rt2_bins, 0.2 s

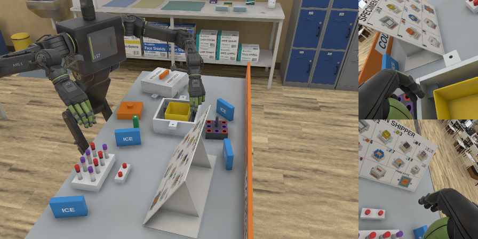R 468 -392 297, 0 1 -100, 100 0 0, 96, tips 15 -12 123, 21 106 124, 4 106 125, -13 107 122, -28 104 102. L 570 126 122, -1 -1 -100, -72 70 0, 48, tips 15 -9 124, 23 -72 125, 6 -73 125, -10 -41 66, -21 -39 60. Base. Camera 1288 -823 865, -53 63 -57, 77 64 -1

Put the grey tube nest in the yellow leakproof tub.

0 128 128 128 128 128 128 0 128 128 128 128 128 128 128 128 128 128 128 128 128 128 128 154 135 130 128 128 154 163 128 122 128 128 129 128 128 128 128 128 128 128 128 128 128 128 128 128
